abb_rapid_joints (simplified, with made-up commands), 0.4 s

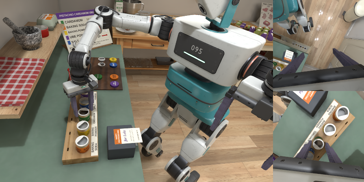R joints 97 41 -110 87 -84 75 -44, 519 -240 92, 0 0 -100, 100 -3 0, 61. L joints 117 66 -84 116 -65 112 -125, 348 301 331, 0 0 -100, 0 100 0, 128. Torso joints 291. Base. Camera 757 314 684, -56 -56 -62, -76 64 11
T_ROB_R: MoveAbsJ [97.0,40.6,-109.6,86.5,-83.5,75.3,-44.3], v10, fine, tool0;
T_ROB_R: g_MoveTo 61.3;
T_ROB_L: MoveAbsJ [117.1,66.1,-83.8,115.8,-65.2,112.2,-124.7], v10, fine, tool0;
T_ROB_L: g_MoveTo 128.0;
Set_torso [291.3];
Set_base [0.0,0.0,0.0];

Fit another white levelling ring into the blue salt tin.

T_ROB_R: MoveAbsJ [100.1,46.3,-109.0,92.1,-83.2,78.1,-44.5], v100, fine, tool0;
T_ROB_L: MoveAbsJ [117.2,66.0,-83.8,115.8,-65.2,112.2,-124.6], v10, fine, tool0;
